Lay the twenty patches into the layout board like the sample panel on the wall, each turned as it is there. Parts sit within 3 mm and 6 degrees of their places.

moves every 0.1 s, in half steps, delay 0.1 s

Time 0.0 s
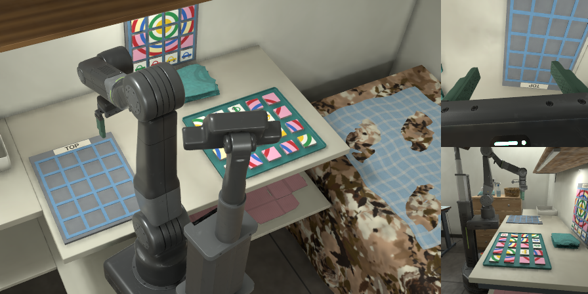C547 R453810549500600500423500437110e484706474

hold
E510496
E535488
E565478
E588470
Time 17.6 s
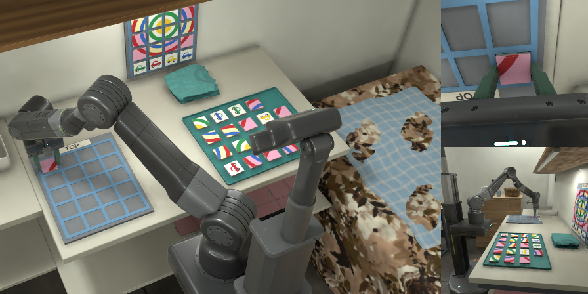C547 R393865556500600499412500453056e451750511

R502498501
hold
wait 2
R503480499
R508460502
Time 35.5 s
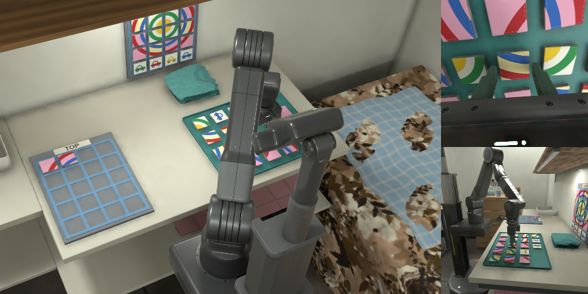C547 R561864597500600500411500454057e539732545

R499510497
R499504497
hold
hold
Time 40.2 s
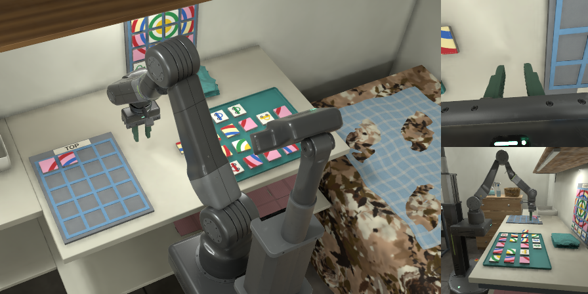C547 R464853579501600500411501454029e491725522

R503498499500500500532
R513498501
R527496504
R552496507
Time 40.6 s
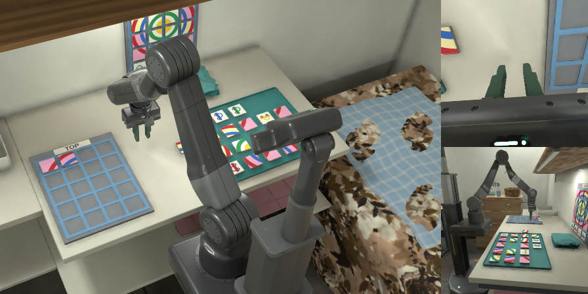C547 R465852579501600500411501454026e491725522

R576496511
R593502513500502500500
R598508513
R591514514500502500500
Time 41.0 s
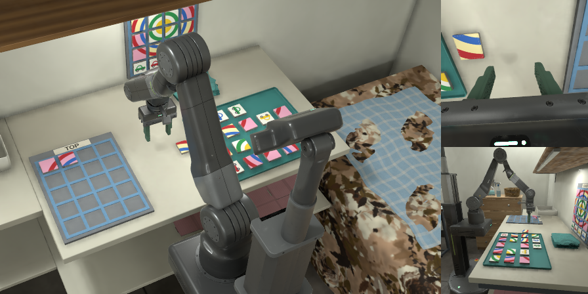C547 R479852581500600500411500454061e498723524

R579518510
R558516507
R538510504
R520504500
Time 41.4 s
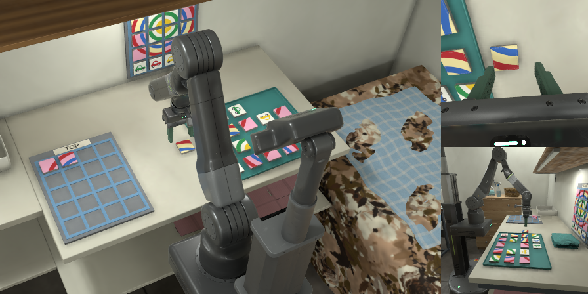C547 R496856584500600500411500455061e505724528

hold
hold
hold
hold
hold
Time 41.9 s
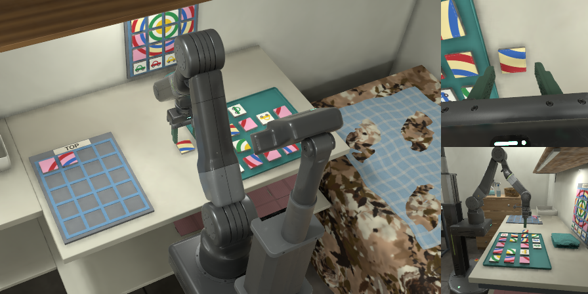C547 R499856584500600500411500455061e506724529

R502498501
hold
R503500499
hold
hold
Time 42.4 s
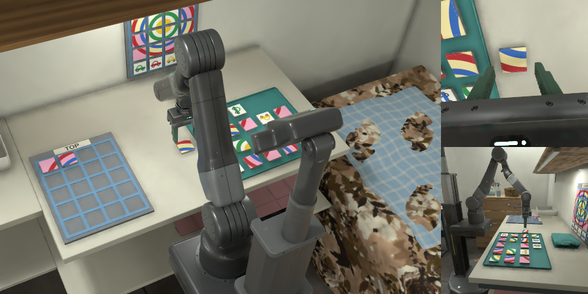C547 R499857584500600500411500455061e506724529

R502512501501500503497
R505524504
R505532504
R502530501
